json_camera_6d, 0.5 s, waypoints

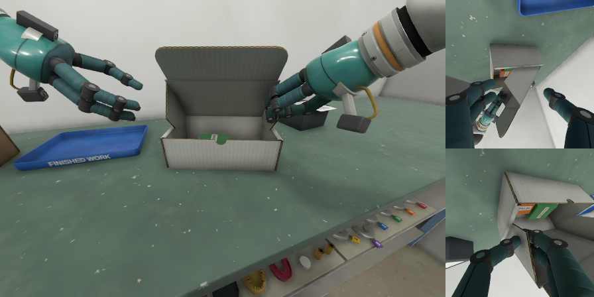R 108 -71 298, -43 23 87, -90 -8 -42, 0, tips 0 -6 144, 12 9 147, -12 8 147. L -171 -99 277, 74 29 61, -26 -71 65, 78, tips 0 48 146, 12 -47 147, -12 -47 147. Base. Head 0 30. Camera 1062, 0 -87 -50
{"right": {"position": [0.108, -0.071, 0.298], "rotation": [0.024, 0.969, -0.246, -0.904, -0.084, -0.419], "gripper": 0.000, "thumb": [0.000, -0.006, 0.144], "index": [0.012, 0.009, 0.147], "middle": [-0.012, 0.008, 0.147]}, "left": {"position": [-0.171, -0.099, 0.277], "rotation": [-0.626, 0.638, 0.448, -0.259, -0.712, 0.653], "gripper": 0.078, "thumb": [0.000, 0.048, 0.146], "index": [0.012, -0.047, 0.147], "middle": [-0.012, -0.047, 0.147]}, "base": [0.000, 0.000, 0.000], "head": [0.003, 0.523]}

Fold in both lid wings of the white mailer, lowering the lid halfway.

{"right": {"position": [0.109, -0.069, 0.299], "rotation": [0.030, 0.968, -0.247, -0.904, -0.079, -0.420], "gripper": 0.000, "thumb": [0.000, 0.009, 0.137], "index": [0.012, -0.011, 0.136], "middle": [-0.012, -0.010, 0.137]}, "left": {"position": [-0.156, -0.107, 0.295], "rotation": [-0.644, 0.209, 0.736, 0.105, -0.929, 0.355], "gripper": 0.079, "thumb": [0.000, 0.048, 0.145], "index": [0.012, -0.048, 0.147], "middle": [-0.012, -0.047, 0.147]}, "base": [0.000, 0.000, 0.000], "head": [0.004, 0.523]}
